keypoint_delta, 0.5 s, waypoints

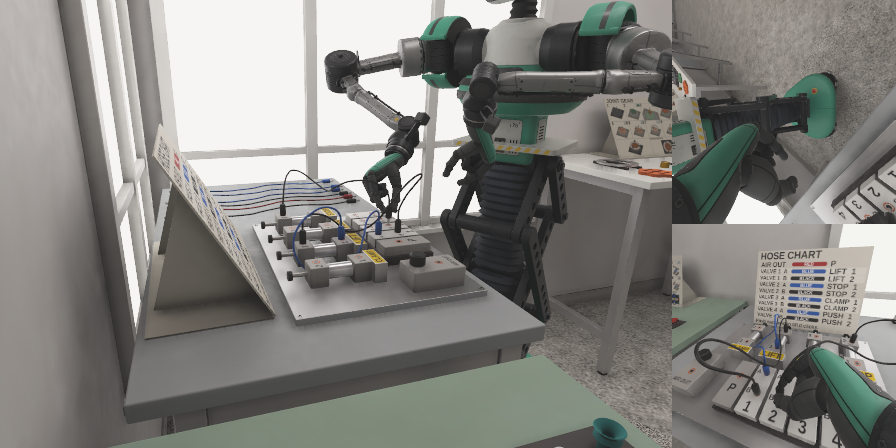R 117 275 956, 18 79 -59, -95 -2 -32, 1, tips 15 37 124, 16 61 126, 6 45 63, -10 43 56, -22 42 51. L 266 215 991, -53 75 39, -84 -49 -21, 15, tips 15 -26 124, 15 -67 125, 7 -43 74, -10 -40 66, -21 -39 59. Base. Camera 365, 0 31 95, 100 0 0

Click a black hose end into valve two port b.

R500505500496499499505500502t501509497i502489497m500500500r500500500l500500500 L500500500496498499504502501t500501501i500500500m500500500r500500500l500500500 B500500500
